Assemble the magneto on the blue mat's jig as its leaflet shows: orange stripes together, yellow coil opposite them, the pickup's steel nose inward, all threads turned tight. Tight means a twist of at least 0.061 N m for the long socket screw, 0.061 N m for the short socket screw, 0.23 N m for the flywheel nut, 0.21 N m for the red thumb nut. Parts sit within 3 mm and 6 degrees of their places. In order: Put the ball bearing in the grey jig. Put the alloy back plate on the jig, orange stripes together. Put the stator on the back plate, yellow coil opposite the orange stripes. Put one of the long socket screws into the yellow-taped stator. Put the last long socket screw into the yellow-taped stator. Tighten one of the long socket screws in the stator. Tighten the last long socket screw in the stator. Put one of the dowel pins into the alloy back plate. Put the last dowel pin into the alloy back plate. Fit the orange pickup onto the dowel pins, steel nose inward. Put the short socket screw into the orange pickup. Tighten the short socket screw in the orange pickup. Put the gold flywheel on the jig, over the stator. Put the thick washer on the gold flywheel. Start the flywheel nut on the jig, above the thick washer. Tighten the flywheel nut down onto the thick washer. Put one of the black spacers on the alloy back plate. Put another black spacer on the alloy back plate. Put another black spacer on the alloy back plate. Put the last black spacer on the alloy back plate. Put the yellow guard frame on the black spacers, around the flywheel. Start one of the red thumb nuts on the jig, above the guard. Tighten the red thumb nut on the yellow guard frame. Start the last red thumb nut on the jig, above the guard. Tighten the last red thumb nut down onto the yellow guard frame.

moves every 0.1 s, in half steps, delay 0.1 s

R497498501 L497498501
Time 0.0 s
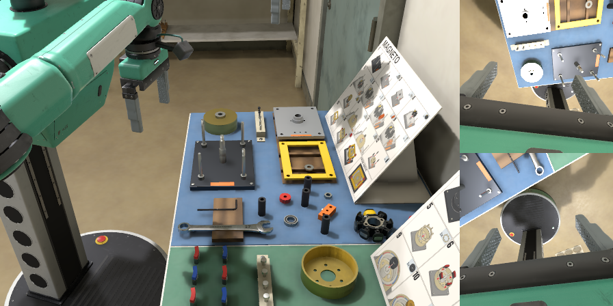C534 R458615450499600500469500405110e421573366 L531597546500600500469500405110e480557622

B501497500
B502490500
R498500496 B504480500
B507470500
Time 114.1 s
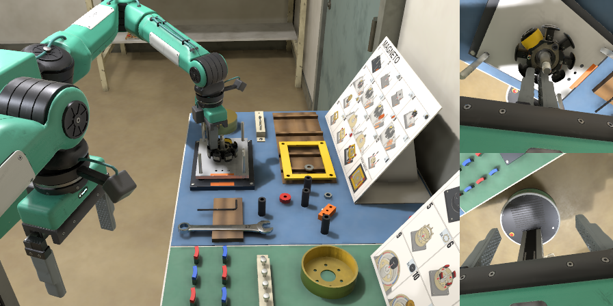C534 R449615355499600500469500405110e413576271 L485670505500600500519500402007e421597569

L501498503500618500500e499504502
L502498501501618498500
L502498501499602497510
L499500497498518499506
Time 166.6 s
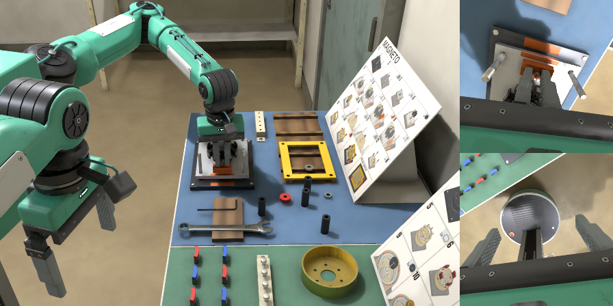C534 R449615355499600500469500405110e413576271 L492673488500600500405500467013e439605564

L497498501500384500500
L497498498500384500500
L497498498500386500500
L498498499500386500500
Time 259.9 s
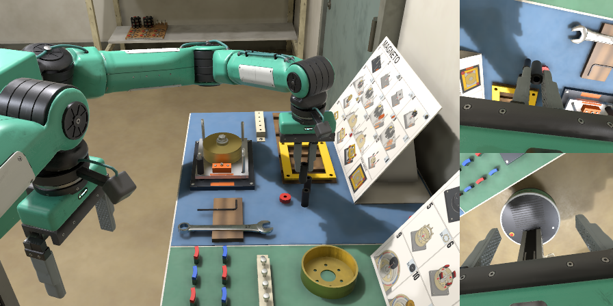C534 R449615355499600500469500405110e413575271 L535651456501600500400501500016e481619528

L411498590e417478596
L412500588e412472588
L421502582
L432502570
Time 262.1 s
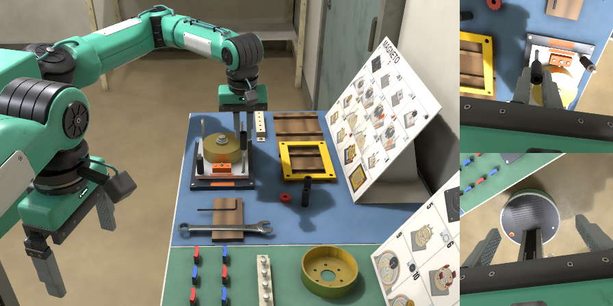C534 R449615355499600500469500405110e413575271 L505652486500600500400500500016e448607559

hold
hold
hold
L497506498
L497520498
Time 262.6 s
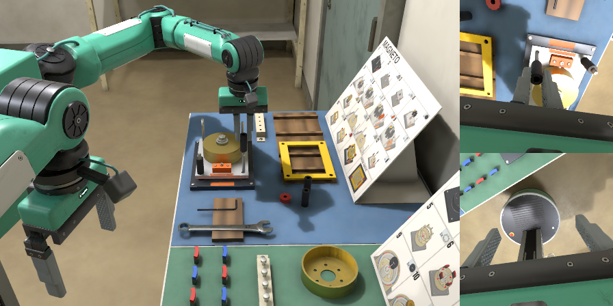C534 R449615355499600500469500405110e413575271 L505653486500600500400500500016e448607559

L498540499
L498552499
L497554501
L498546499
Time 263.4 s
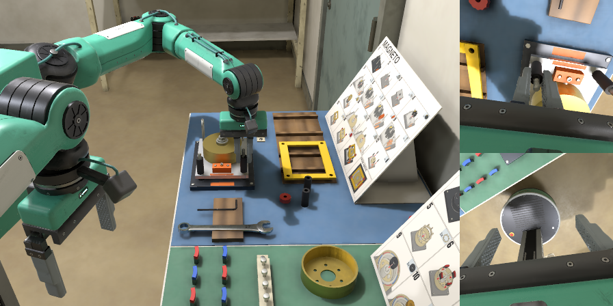C534 R449615355499600500469500405110e413575271 L505669486500600500400500500016e448610559

hold
L498498499500500500514
hold
hold
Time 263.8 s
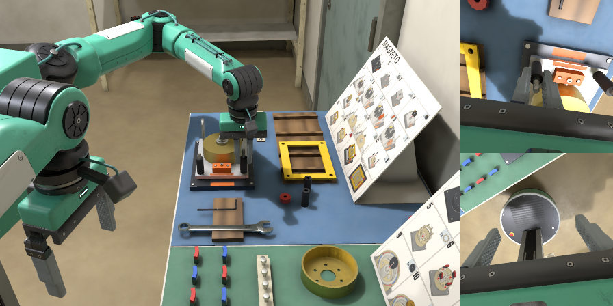C534 R449615355499600500469500405110e413575271 L505670486500600500400500500026e448610559

hold
L497492501
L497480501
L499462497
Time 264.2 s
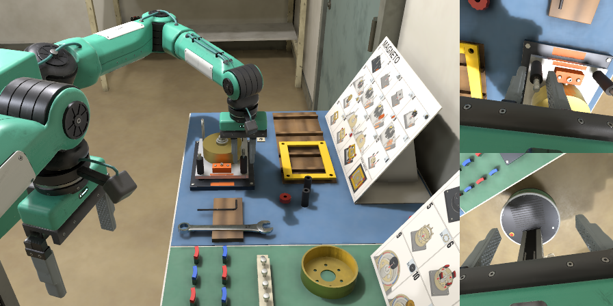C534 R449615355499600500469500405110e413575271 L505668487500600500400500500030e448610559

L502446497
L516446487
L542460470
L566480452500500500503
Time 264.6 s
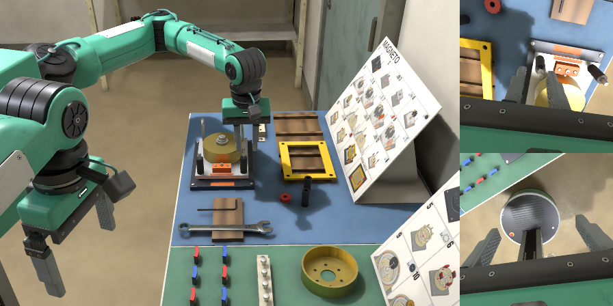C534 R449615355499600500469500405110e413575271 L510658483500600500400500500030e453611556

L585494441e586528433
L593506437
L596512436
L585526441
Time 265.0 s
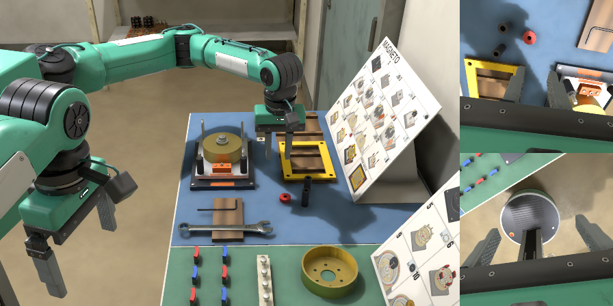C534 R449615355499600500469500405110e413576271 L531659471500600500400500500033e471617540

L568540452
L544542470
L519534486
L503522495
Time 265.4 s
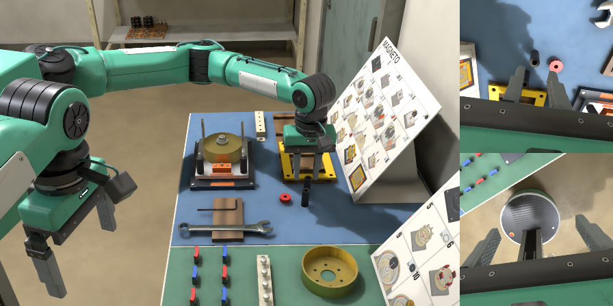C534 R449615355499600500469500405110e413576271 L542667463500600500400500500033e479622531

hold
hold
hold
L500508500
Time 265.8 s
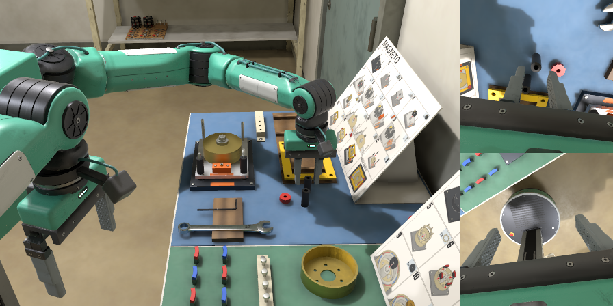C534 R449615355499600500469500405110e413576271 L542669463500600500400500500033e478623531

L500520500
L498530499499500502500
L497534501
L497530501
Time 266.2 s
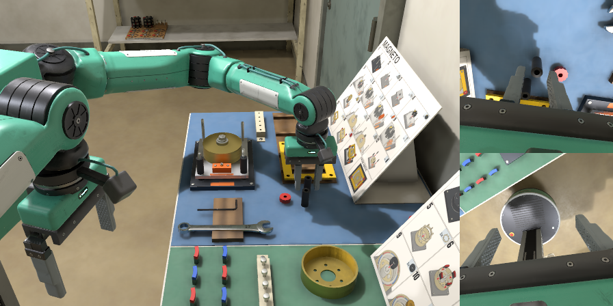C534 R449615355499600500469500405110e413576271 L542675463500600500400500500033e478625530

L498520499
L498510499
hold
hold
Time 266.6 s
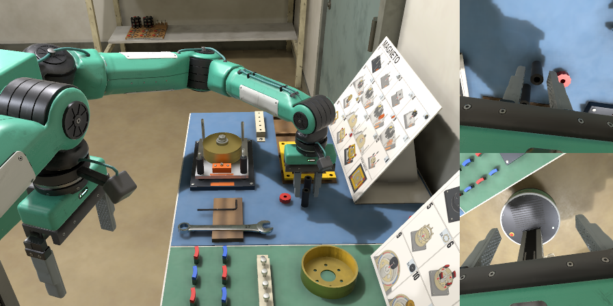C534 R449615355499600500469500405110e413576271 L542678463500600500400500500033e478626530

L498496499501500498467
hold
L496498499500500500500
hold
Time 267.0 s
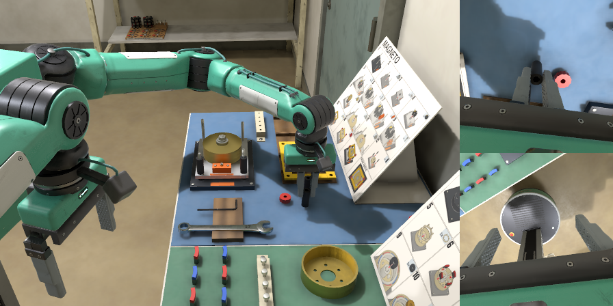C534 R449615355499600500469500405110e413576271 L542678463500600500400500500017e478626530

hold
L498498499
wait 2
L498482499
L496462502
L489434509
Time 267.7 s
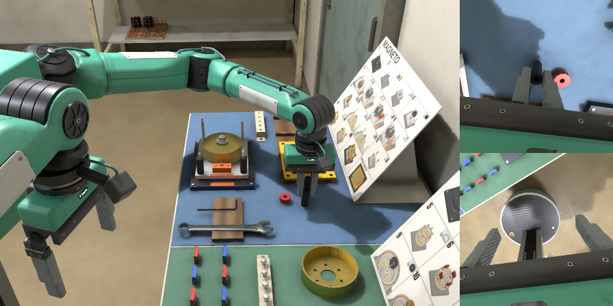C534 R449615355499600500469500405110e413576271 L542676463500600500400500500017e478625531

L477412520
L455406542e473460544
L433416564e452458564
L418434580e435458575
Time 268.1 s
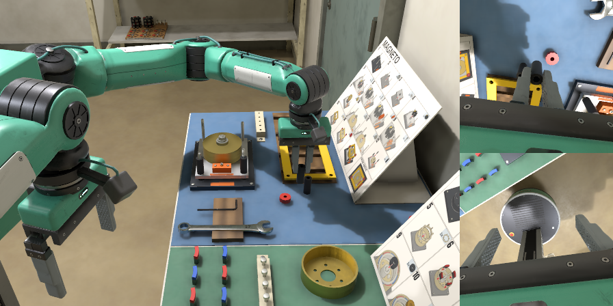C534 R449615355499600500469500405110e413575271 L535658470501600500400501500017e471617541

L409456586
L404476590
L402486593
L402492593
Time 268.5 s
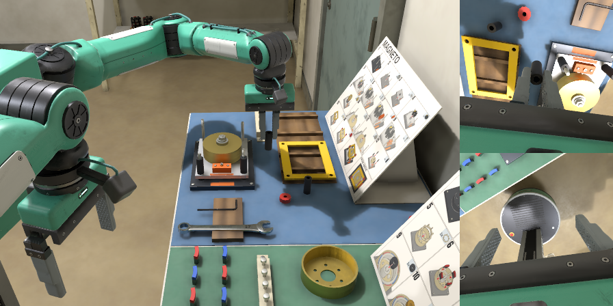C534 R449615355499600500469500405110e413576271 L515650489501600500400501500017e449607559

L402498593
L402500593
L404500590
L411500582e370438518
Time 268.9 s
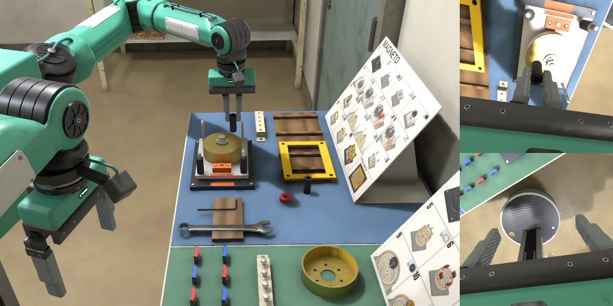C534 R449615355499600500469500405110e413576271 L496649507500600500400500500017e426596568

L423500571e386454508
L445502553e421468500
L467504531e452484499
L484502513
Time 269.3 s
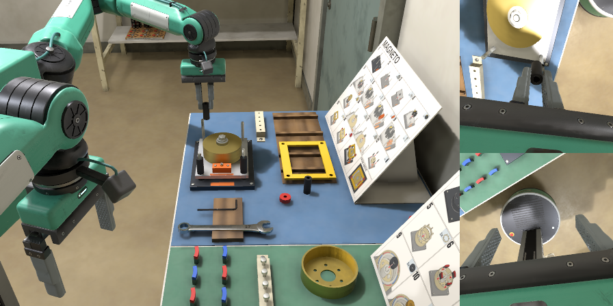C534 R449615355499600500469500405110e413575271 L480650522500600499400500500017e401585570

hold
hold
hold
L497500498
L495502497
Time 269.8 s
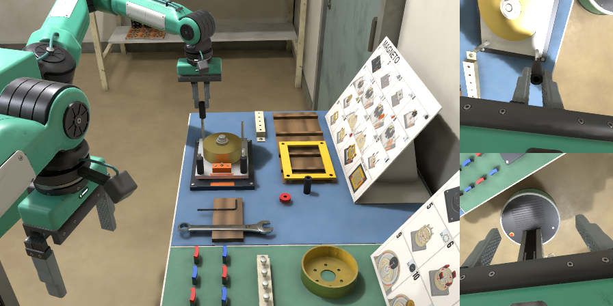C534 R449615355499600500469500405110e413575271 L478650524500600500400500500017e398584570

L497506498
L496510499
hold
L498500499
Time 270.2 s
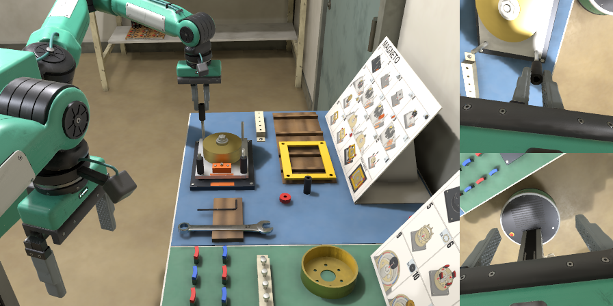C534 R449615355499600500469500405110e413575271 L477652524500600499400500500017e398584570

hold
hold
L498506499
L498520499
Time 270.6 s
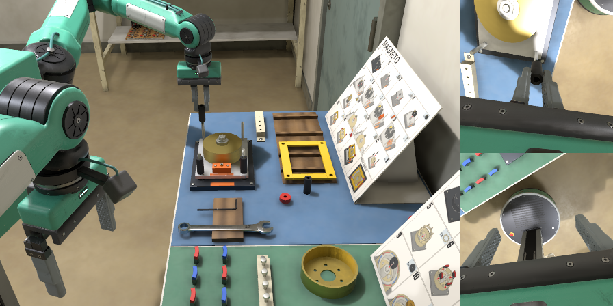C534 R449615355499600500469500405110e413575271 L477653524500600500400500500017e398584570

L498538499
L497552498
L496554499
L498548499
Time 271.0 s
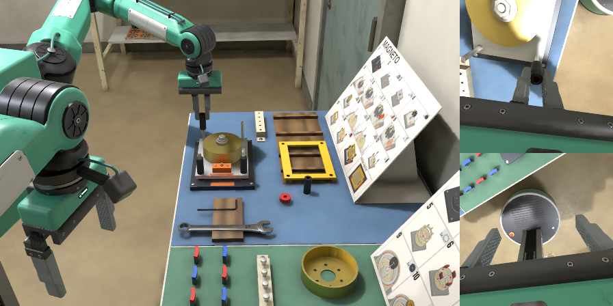C534 R449615355499600500469500405110e413575271 L478661524500600500400500500017e400584570

L498534499
L497518498
L497506498501502498500
hold
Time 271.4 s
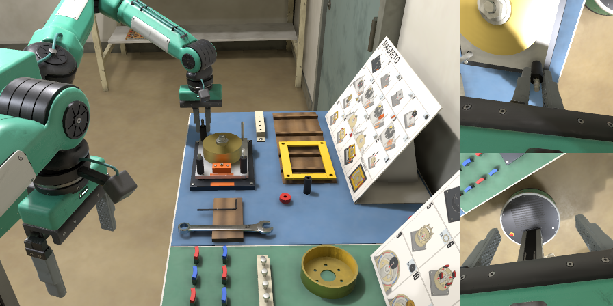C534 R449615355499600500469500405110e413575271 L478669524500600500400500500017e403584570

hold
L498498499500500500513
hold
hold
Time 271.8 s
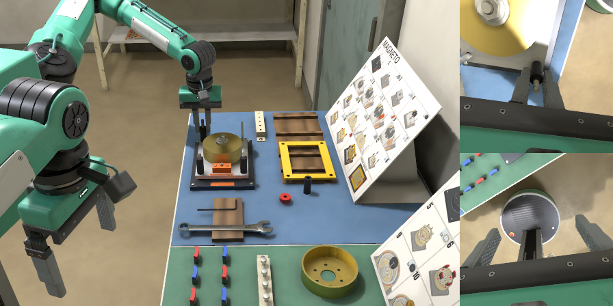C534 R449615355499600500469500405110e413575271 L477670524500600500400500501029e403584570

hold
L497494501
L497482501
L498468499
L502450494e494508501
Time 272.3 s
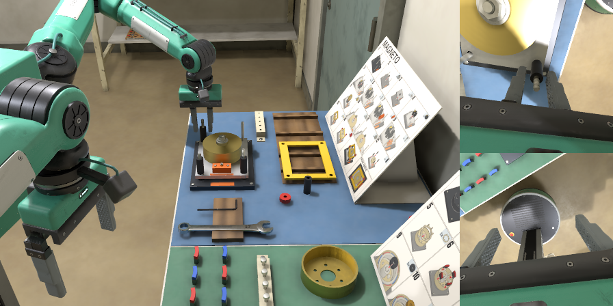C534 R449615355499600500469500405110e413575271 L477668524500600500400500501030e402584570

L512440486
L540450469
L571468449
L593484430
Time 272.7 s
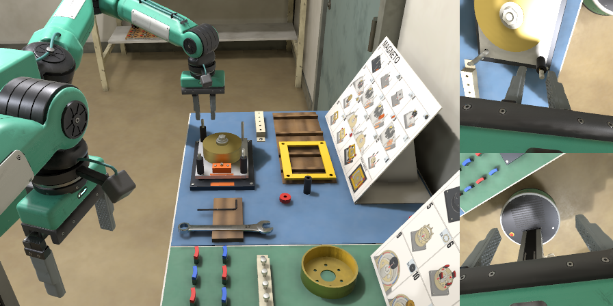C534 R449615355499600500469500405110e413575271 L482657521501600500400501501030e405586570

L602494424500498500503
L604500420
L602502419
L604504420
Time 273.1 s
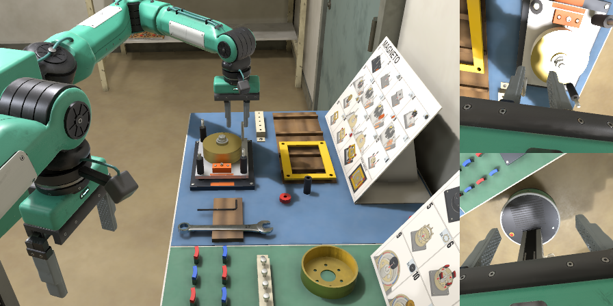C534 R449615355499600500469500405110e414575271 L504656505500600500400500500033e434600565

L604508420e621552427
L604514420e611542420
L602520424
L589532432
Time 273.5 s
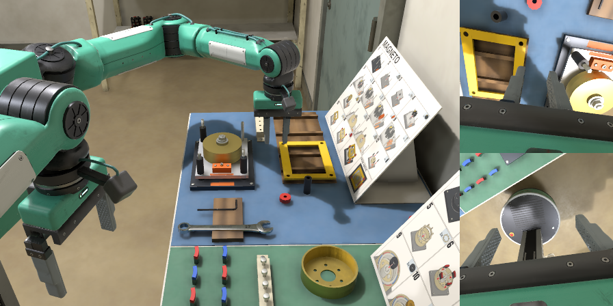C534 R449615355499600500469500405110e413575271 L528658488499600500400499500033e461612551

L573540445
L544538467
L518532488
L503518499
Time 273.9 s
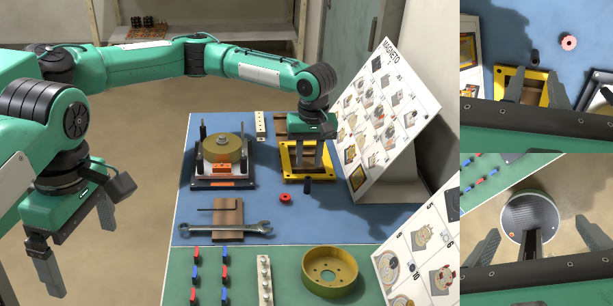C534 R449615355499600500469500405110e413575271 L545667476499600500400499500033e475620536

hold
hold
L500498500500500500500
hold
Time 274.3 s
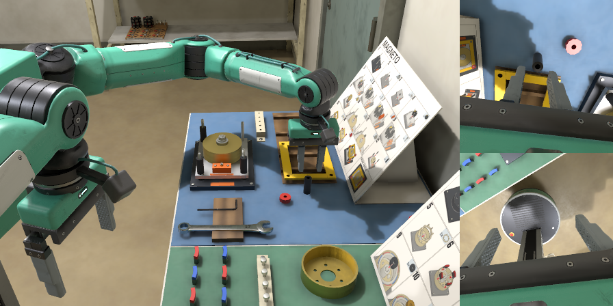C534 R449615355499600500469500405110e413575271 L545669476500600500400500500033e475620536

hold
L494506498
L492516497
L495528497
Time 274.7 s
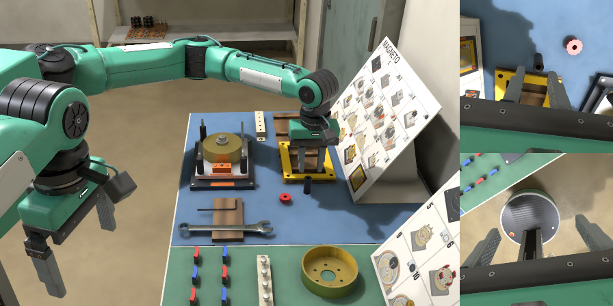C534 R449615355499600500469500405110e413575271 L545670476500600500400500500033e475621536

L497534498
L498530499
L498522499
hold
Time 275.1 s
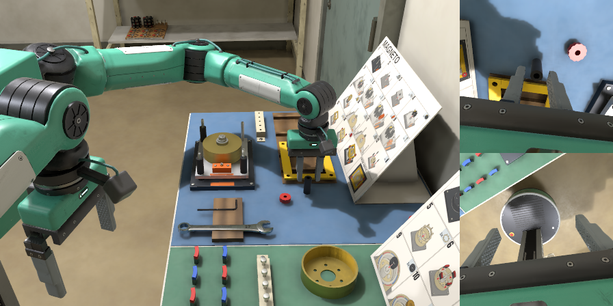C534 R449615355499600500469500405110e413575271 L545677476500600500400500500033e474623536

L496500499
L496496499500500500467
L498498499
hold
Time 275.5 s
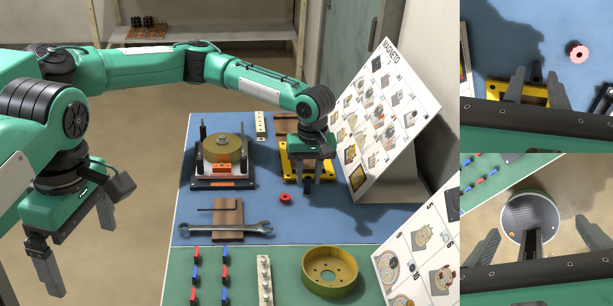C534 R449615355499600500469500405110e413575271 L545678476500600500400500500022e474623536

L498498499
hold
hold
L498486499
L497468501
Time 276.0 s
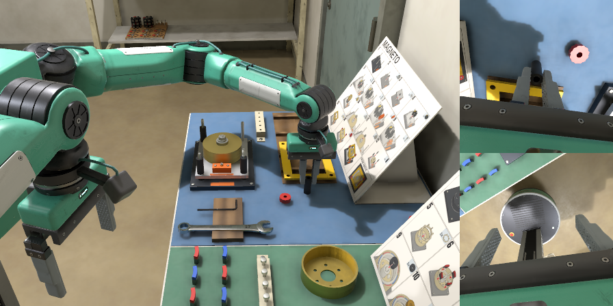C534 R449615355499600500469500405110e413575271 L545677476500600500400500500017e474623536

L494444506
L486424514
L469412535
L453414555
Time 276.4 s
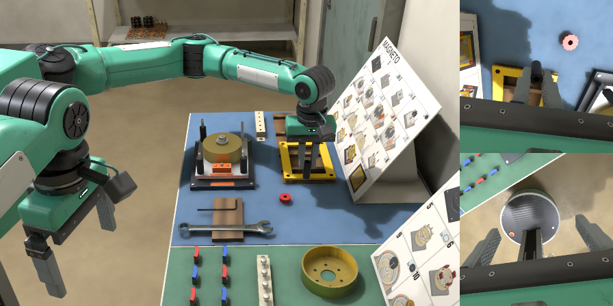C534 R449615355499600500469500405110e413575271 L543665478500600500400500500017e473620538

L439434572e440462564
L430458586e428462567
L424478591e415464569
L423490593
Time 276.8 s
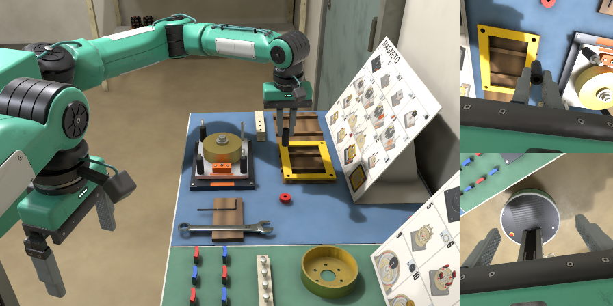C534 R449615355499600500469500405110e413575271 L527652497500600500400500500017e455609555

L423496593
L424498591500500500500
L431500581
L443502568
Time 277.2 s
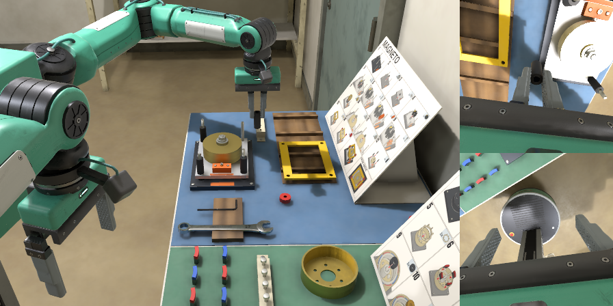C534 R449615355499600500469500405110e413575271 L513652515501600500400501500017e437602564

L460502545
L477502528
L489502512
hold
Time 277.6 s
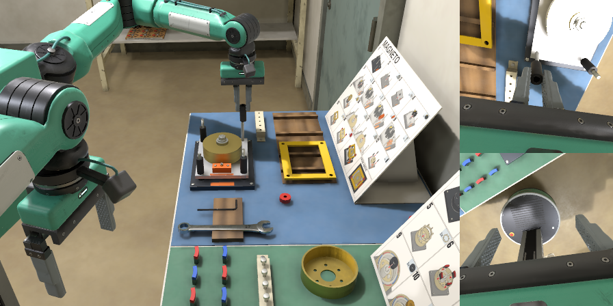C534 R449615355499600500469500405110e413575271 L505653524500600500400500500017e424595568

hold
hold
L497506498
L496514499
hold
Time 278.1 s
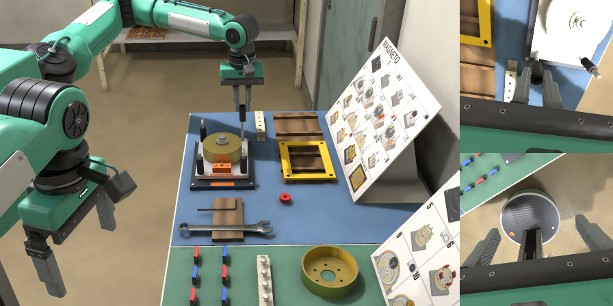C534 R449615355499600500469500405110e413575271 L505654524500600500400500500017e423595568

L498500499
hold
hold
L498512499
L498530499
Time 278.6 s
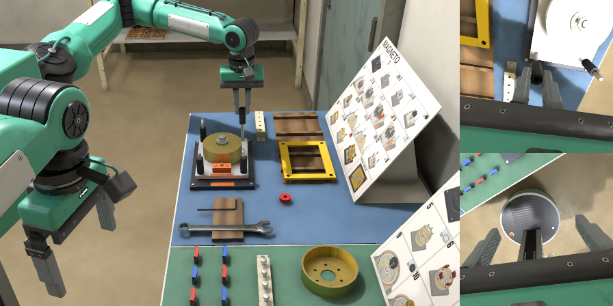C534 R449615355499600500469500405110e413575271 L505656524500600500400500500017e424595568

L498548499
L498558499
L497546498
L497528498
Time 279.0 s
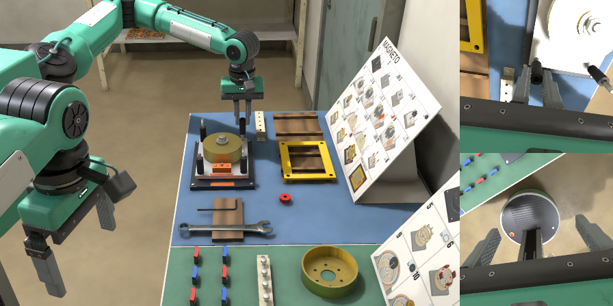C534 R449615355499600500469500405110e413575271 L505667524500600500400500500017e425595568

L496510499
L497502501
hold
L498498499
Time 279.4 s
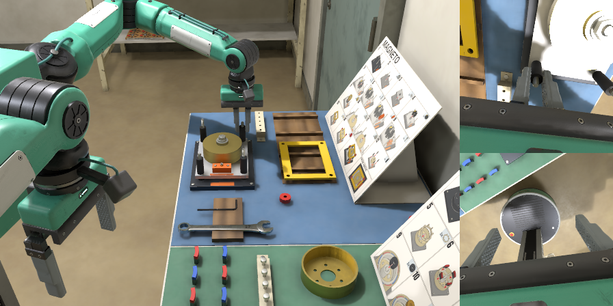C534 R449615355499600500469500405110e413575271 L505670524500600500400500500017e425595568

L498498499500500500513
hold
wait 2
L497496498
L498484499
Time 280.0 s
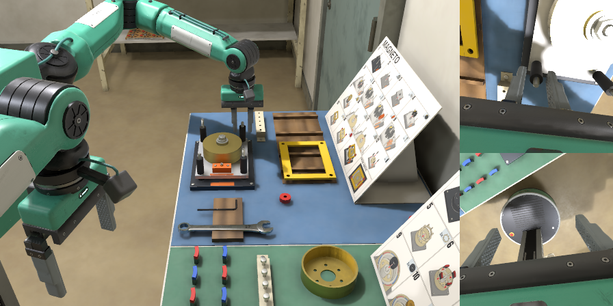C534 R449615355499600500469500405110e413575271 L505670524500600500400500500030e425595568

L501472498
L508456491
L523448480500500500504
L552458462
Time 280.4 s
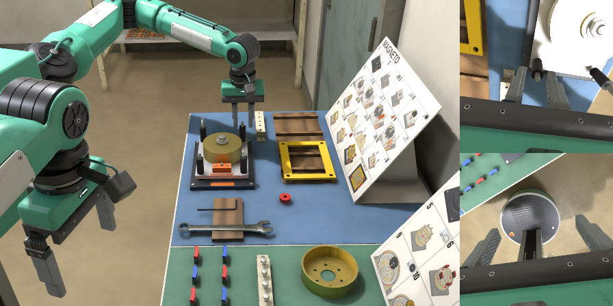C534 R449615355499600500469500405110e413575271 L506664523500600500400500500030e426596568

L579474447500500500503
L590496438
L588514436e602548448
L568534449
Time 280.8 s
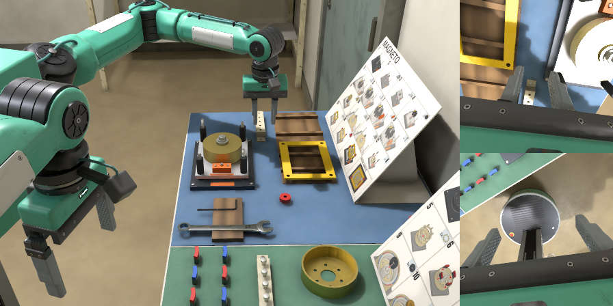C534 R449615355499600500469500405110e413575271 L522659513500600499400500500037e443605562

L545548465
L521546483
L506530494
L498514499
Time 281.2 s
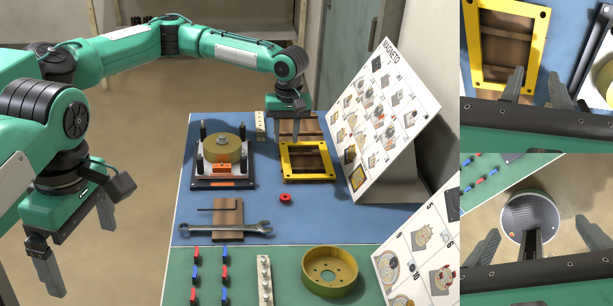C534 R449615355499600500469500405110e413575271 L533668505499600500400499500037e455612555

L497504501
hold
hold
L498508499
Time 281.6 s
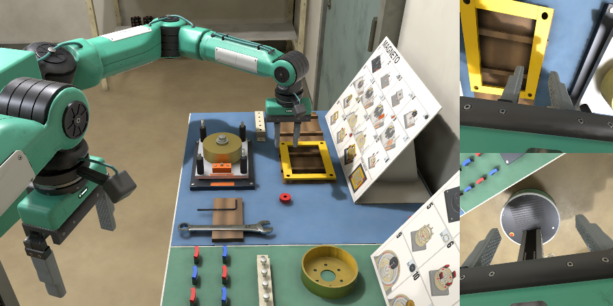C534 R449615355499600500469500405110e413575271 L534670505500600500400500500037e455612555

L498522499
L498540499
L497552501
L498544499
